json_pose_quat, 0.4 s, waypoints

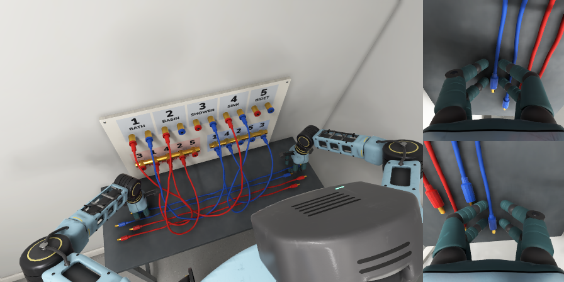R 464 -371 14, 0 0 -100, 100 -10 0, 20, tips 18 -17 131, 19 19 131, -19 18 131, -19 -19 131. L 458 301 15, 0 0 -100, -100 -4 0, 15, tips 18 15 131, 19 -16 131, -19 -16 131, -19 17 131. Base. Camera 53 144 970, 55 -18 -82, -29 -96 1
{"right": {"position": [0.464, -0.371, 0.014], "rotation": [0.001, 0.741, 0.672, 0.002], "gripper": 0.020, "thumb": [0.018, -0.017, 0.131], "index": [0.019, 0.019, 0.131], "middle": [-0.019, 0.018, 0.131], "ring": [-0.019, -0.019, 0.131]}, "left": {"position": [0.458, 0.301, 0.015], "rotation": [0.001, 0.719, -0.695, 0.001], "gripper": 0.015, "thumb": [0.018, 0.015, 0.131], "index": [0.019, -0.016, 0.131], "middle": [-0.019, -0.016, 0.131], "ring": [-0.019, 0.017, 0.131]}, "base": [0.000, 0.000, 0.000]}

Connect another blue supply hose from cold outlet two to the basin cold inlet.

{"right": {"position": [0.464, -0.371, 0.009], "rotation": [0.000, 0.740, 0.672, 0.000], "gripper": 0.010, "thumb": [0.018, -0.012, 0.131], "index": [0.019, 0.016, 0.131], "middle": [-0.019, 0.015, 0.131], "ring": [-0.019, -0.021, 0.131]}, "left": {"position": [0.458, 0.301, 0.010], "rotation": [0.001, 0.719, -0.695, -0.001], "gripper": 0.001, "thumb": [0.018, 0.008, 0.131], "index": [0.019, -0.008, 0.131], "middle": [-0.019, -0.012, 0.131], "ring": [-0.019, 0.012, 0.131]}}
